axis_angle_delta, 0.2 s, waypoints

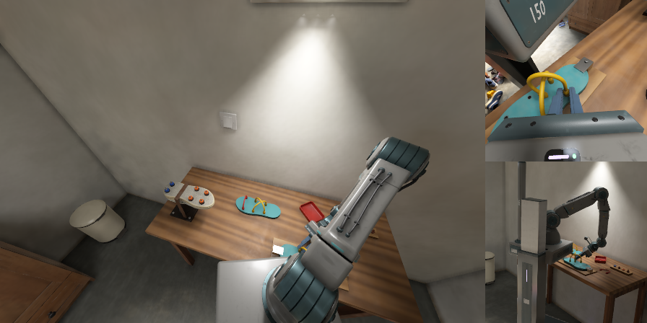R 231 -132 55, -33 71 -62, 91 42 0, 12. Base. Camera 5 145 825, 72 -5 -70, -7 -100 0

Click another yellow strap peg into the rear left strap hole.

position: 0.0 0.0 -0.8; rotation: -0.99 -0.16 0.06 0.5; gripper: 0.0
